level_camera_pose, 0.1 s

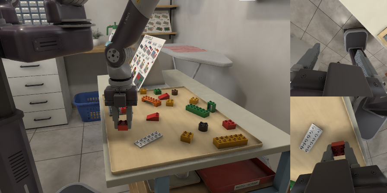R -76 310 549, -1 100 0, -100 -1 1, 31. L -411 49 1128, 0 100 0, 68 0 -73, 94. Base. Camera 362, -1 37 93, 100 2 0
R481578387499600500400499501031 L397512532500600500568500427094 B500500500

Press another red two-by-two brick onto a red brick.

R484575399499600500400499496019 L397512532500600499568500427094
